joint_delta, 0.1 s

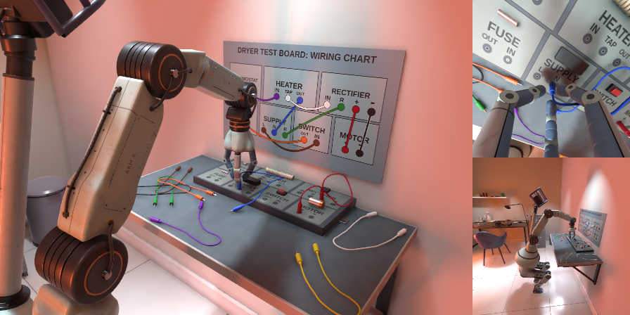R joints -9 12 87 -3 68 97, 510 73 71, -1 0 -100, 5 -100 0, 21, tips 0 -19 146, 16 9 147, -16 9 146. Torso joints 19. Base. Camera -222 -545 505, 71 61 -36, 66 -76 1

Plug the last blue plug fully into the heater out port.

R500498496500505500492t500506498i494496498m506497498
